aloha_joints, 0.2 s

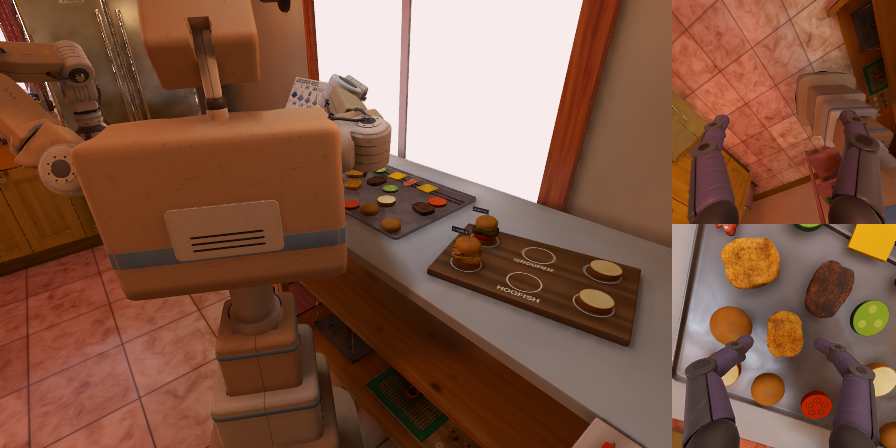R joints 103 -7 122 39 67 32 1, 569 -337 63, 13 -11 -98, -64 -77 0, 71, tips 0 -44 146, 0 44 147. L joints -22 136 38 115 -74 38 -124, 330 371 209, 0 0 -100, 0 -100 0, 126, tips 0 75 146, 0 -74 147. Torso joints 481. Base. Camera -713 -129 572, 87 -9 -49, -13 -99 -5
[-0.390, 2.370, 0.656, 2.016, -1.284, 0.670, -2.167, 1.00, 0.000, 0.075, 0.146, 0.000, -0.074, 0.147, 1.791, -0.124, 2.134, 0.688, 1.164, 0.551, 0.020, 0.57, 0.000, -0.044, 0.146, 0.000, 0.044, 0.147, 0.481, 0.000, 0.000, 0.000]

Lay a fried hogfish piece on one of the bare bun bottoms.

[-0.390, 2.370, 0.656, 2.016, -1.284, 0.670, -2.167, 1.00, 0.000, 0.075, 0.146, 0.000, -0.074, 0.147, 1.791, -0.133, 2.118, 0.709, 1.166, 0.531, 0.012, 0.57, 0.000, -0.045, 0.146, 0.000, 0.044, 0.146, 0.481, 0.000, 0.000, 0.000]
